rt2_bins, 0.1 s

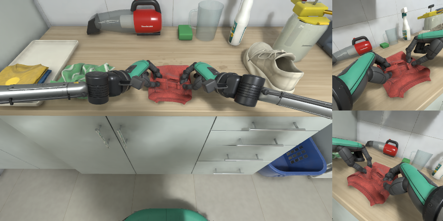R 535 -65 909, 26 51 -82, 90 19 40, 1, tips 16 41 123, 23 56 124, 7 57 124, -10 43 56, -22 42 51. L 543 31 911, 26 -52 -81, -90 18 -40, 0, tips 16 -41 123, 24 -56 125, 6 -54 124, -10 -43 55, -22 -42 51. Base. Head 0 46. Camera 132 0 1291, 60 0 -80, 0 -100 0

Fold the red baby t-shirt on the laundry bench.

0 126 128 128 128 128 128 255 128 128 128 128 128 128 128 128 128 128 128 128 128 128 128 126 128 128 128 128 128 255 128 128 128 128 128 128 128 128 128 128 128 128 128 128 128 128 128 128 128 128
